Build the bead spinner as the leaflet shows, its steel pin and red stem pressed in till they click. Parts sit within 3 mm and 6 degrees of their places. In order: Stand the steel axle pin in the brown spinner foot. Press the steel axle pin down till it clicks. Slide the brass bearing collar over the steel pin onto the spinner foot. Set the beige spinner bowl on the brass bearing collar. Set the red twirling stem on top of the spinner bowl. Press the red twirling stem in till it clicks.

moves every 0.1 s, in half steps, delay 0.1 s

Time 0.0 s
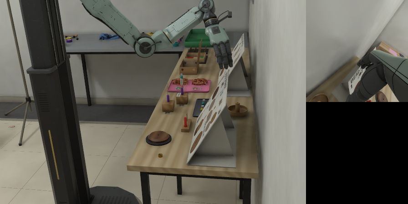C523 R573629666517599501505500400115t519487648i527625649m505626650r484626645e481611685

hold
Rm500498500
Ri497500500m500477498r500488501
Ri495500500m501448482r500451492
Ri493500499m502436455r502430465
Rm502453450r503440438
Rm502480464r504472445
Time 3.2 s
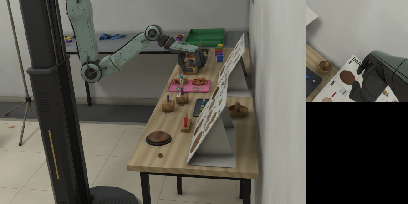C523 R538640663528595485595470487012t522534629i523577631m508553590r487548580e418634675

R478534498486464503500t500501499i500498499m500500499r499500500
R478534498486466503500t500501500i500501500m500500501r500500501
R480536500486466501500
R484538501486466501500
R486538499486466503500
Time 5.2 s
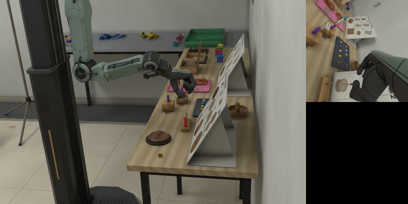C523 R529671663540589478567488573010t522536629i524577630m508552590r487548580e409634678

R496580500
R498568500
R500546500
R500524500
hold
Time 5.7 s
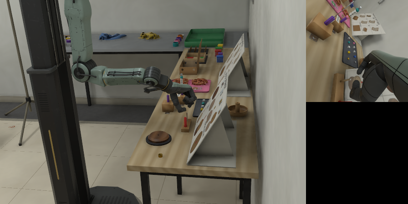C523 R529688663540589478567488573010t522536629i524577630m508552590r487548580e408634678

hold
hold
R500516500
R500530498
R502532498
R500528500
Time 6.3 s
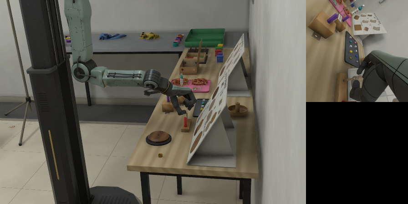C523 R529691663540589478567488573010t522536629i524577630m508552590r487548580e408634678

R500520500
R500510500
R500504500
hold
hold
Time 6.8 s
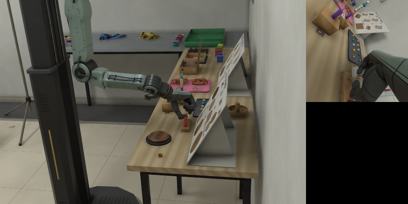C523 R529696662540589478567488573010t522536629i524577630m508552590r487548580e409634678

Rt500503500i500497500
Rt500505500i500496500
Rt500504500i500495500
Ri500495500
Rt500501500i500495500
Rt500501500i501495500
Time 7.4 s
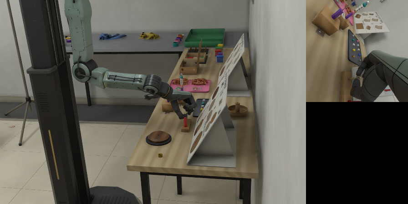C523 R529696662540589478567488573003t522540629i524571630m508552590r487548580e409634678

Rt500503500i501495500
Rt500504500i501495500
Rt500504500i500495500
Rt500501500i500499500
Rt500501499i500499499m500500499r500500499
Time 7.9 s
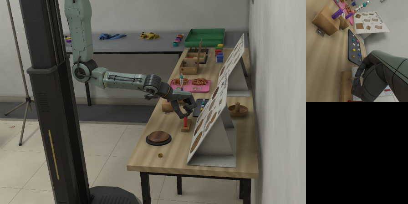C523 R529696662540589478567488573000t522543629i525565631m508552590r487548580e409634678

Rt501503498i501497498m500499496r500500496
R500498500
R500492500t501504498i501496498m500500496r500500496
R500486500m500500496r500500497
R500484500m500500496r500500497
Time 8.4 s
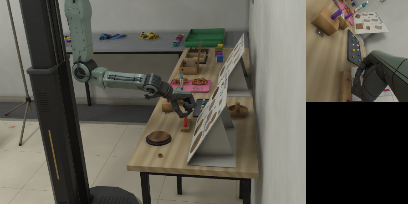C523 R529695662540589478567488573000t522544628i525564630m508552585r487548575e409634678

R500480500m500500496r500500497
R500476500m500500496r500501497
R500478500
Rt500503499m500501498r500501498
hold
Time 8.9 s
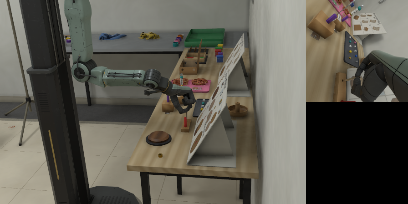C523 R529689662540589478567488573000t523544628i526564630m508552579r487549571e408634678

Rm500502499r500501498
hold
R494492496500496500500
R481476487500490500500
R462472471500486500500
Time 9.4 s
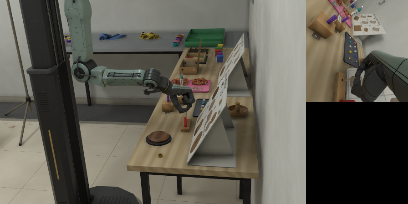C523 R528688662540589479565488575000t522544628i526564630m508554578r487550569e408634678

R442480451500484500500
R430492439500484500500
R431498433500488502500
R433502429500494502500
R433504429
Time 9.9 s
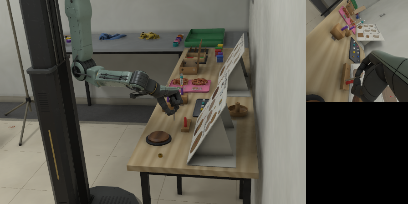C523 R512684647544589485555487582000t522544628i526564630m508554578r487550569e407634682

R433506429500504502500
R433508429500508504500
R444514442500510504500
R465522463498510502500
R483520483498508502500
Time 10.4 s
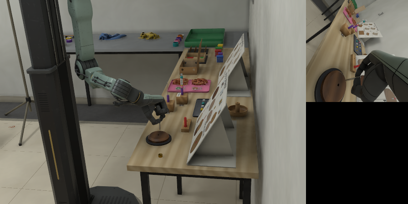C523 R495686630543589483559486579000t522544628i526564630m508554578r487550569e410634684

R494510496
R498502500
hold
hold
R496502498
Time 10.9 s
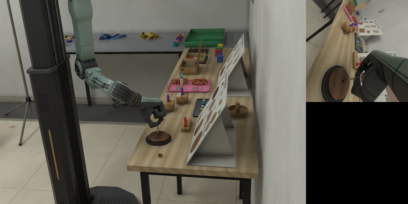C523 R494688629542589482561488578000t522544628i526564630m508554578r487550569e410634685

R492504497
R492506499
R498510500
R502510500
R504508500
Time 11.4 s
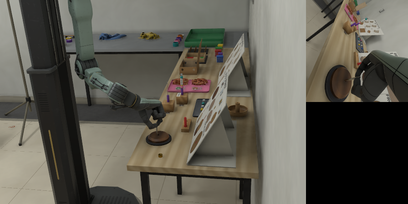C523 R492690628542589481561488578000t522544628i526564630m508554578r487550569e410634686

R502508500
R500508500
hold
hold
hold
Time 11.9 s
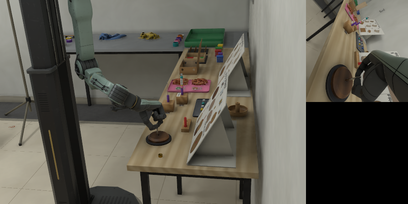C523 R493691628542589481561488578000t522544628i526564630m508554578r487550569e410634685

R500498500
R500490500
R500486500
R500484500
hold
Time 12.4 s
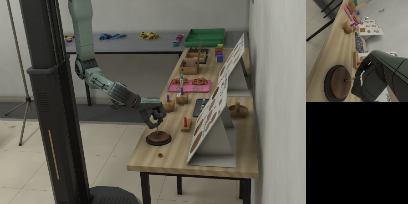C523 R493689628541589481561488578000t522544628i526564630m508554578r487550569e410634685

hold
hold
R494500500
R490502501
hold
R498504502
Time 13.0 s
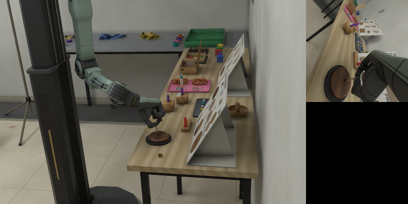C523 R492689628542589481561488578000t522544628i526564630m508554578r487550569e410634686

R502506500
R504508500
R502506500
R500504500
R502502498t502503499
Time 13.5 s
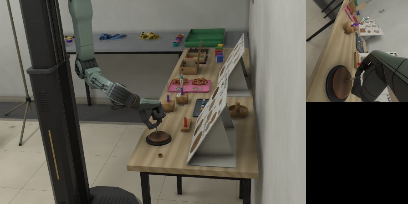C523 R492690628541589481561488578000t522544628i526564630m508554578r487550569e410634686

R506500498
R508500499
R508500499
R504502500
R502506500
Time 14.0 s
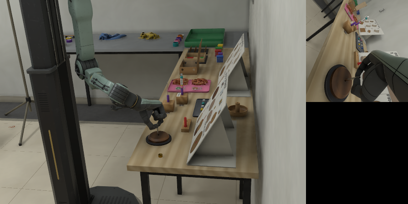C523 R493691628541589481561488578000t523544628i526564630m508554578r487550569e410634685

hold
hold
hold
R498506500
R498510500
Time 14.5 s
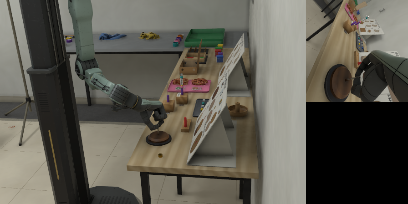C523 R494691628541589481561488578000t523544628i526564630m508554578r487550569e410634685

R500510500
R500508500i500497499
R500506500t500501500i500499500
R500504500t500499500i500501500
hold
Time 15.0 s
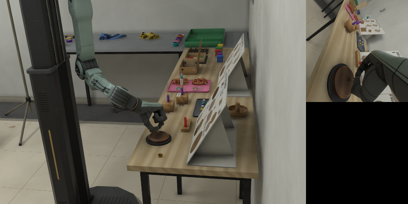C523 R493694628541589482561488578000t523544628i525565631m508554578r487550569e410634685

R500498500t500499499i500501499
R500492500t500499500
R500486500t500496500i500503500
R500480500t500493500i499509500m500499503r500499503
R500476500t500491500i499512500m500499506r500499506
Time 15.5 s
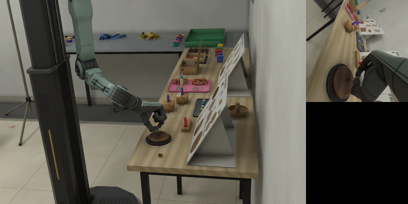C523 R494692628541589481561488578000t523541628i525567630m508554578r487550569e410634685

R500476500t500492502i498511500m500500507r500499507
R500482500t500496501m500500507r500499507
R500490500t500499500m500500505
R500496500
Rm500500502r500500501
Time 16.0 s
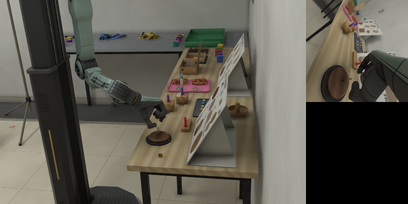C523 R493687628541589481561488578015t523532629i523580630m508553588r487548578e410634685

Rr500500501
R498500498t500502500i500498500
R493498489502500500500
R487496483502500502500t500504499i501496499m500500497r500500497
R485498481t499500500i500499500m500499500r500500501
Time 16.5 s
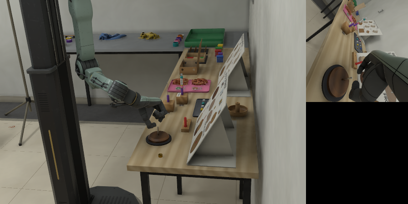C523 R492687627541589482561487578013t523534629i523579630m508553589r487548579e411634685

R485500483502500502500t500501499i500498499m500499500r500500499
R491500489t500499501i500501501m500500502r500500502
hold
hold
hold
R504514500
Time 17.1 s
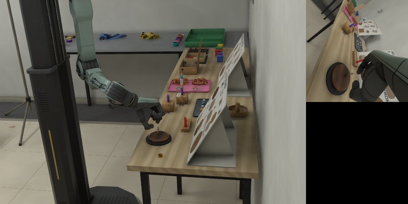C523 R490687624540590483562487578012t523534629i524578631m508553590r487548580e412634683

R504530498
R502528500
R500520500
R500516500
R500520500
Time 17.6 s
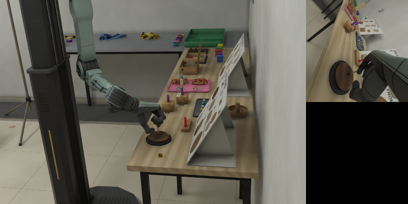C523 R491691623541590483561487578011t523534629i524577629m508553590r487548580e412634682

R498524504
R498530504i499501503
R498534504i499501503
R496534506
R496524506i500500504
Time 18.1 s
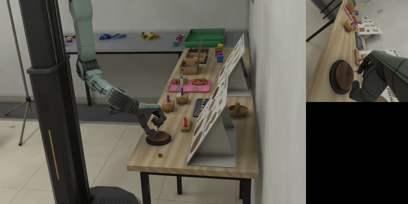C523 R491692623542589484562485577012t523534629i524578626m508553590r487548580e413634681

R498512506
R498498506i499499505
R499488508i499500505
R509486517i499502505
R516492525
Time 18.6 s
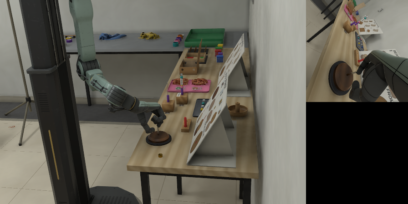C523 R491691624540590483562487578012t523534629i523578632m508553590r487548580e412634682

R514508521i500501500
R509520513i501499497
R506528506
R502530502
R500518500i500500499
